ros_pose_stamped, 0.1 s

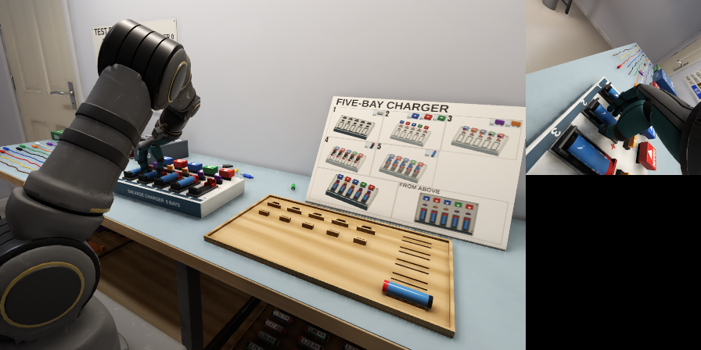R 437 281 883, -2 0 -100, -7 100 0, 26, tips 13 20 104, 18 58 105, 3 59 105. Base. Camera -40 -338 1130, 82 48 -32, 51 -86 3
pose: {position: {x: 0.4366, y: 0.2814, z: 0.8829}, orientation: {x: 0.035, y: -0.999, z: 0.000, w: 0.008}}
gripper: {position: 0.0257}
thumb: {thumb_x: 0.0127, thumb_y: 0.0200, thumb_z: 0.1043}
index: {index_x: 0.0176, index_y: 0.0581, index_z: 0.1052}
middle: {middle_x: 0.0032, middle_y: 0.0585, middle_z: 0.1049}
base: {forward: 0.0000, left: 0.0000, turn_left: 0.000}

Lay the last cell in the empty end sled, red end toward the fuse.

pose: {position: {x: 0.4366, y: 0.2817, z: 0.8832}, orientation: {x: 0.035, y: -0.999, z: 0.000, w: 0.008}}
gripper: {position: 0.0293}
thumb: {thumb_x: 0.0128, thumb_y: 0.0181, thumb_z: 0.1043}
index: {index_x: 0.0176, index_y: 0.0597, index_z: 0.1052}
middle: {middle_x: 0.0033, middle_y: 0.0598, middle_z: 0.1050}
base: {forward: 0.0001, left: 0.0001, turn_left: 0.000}
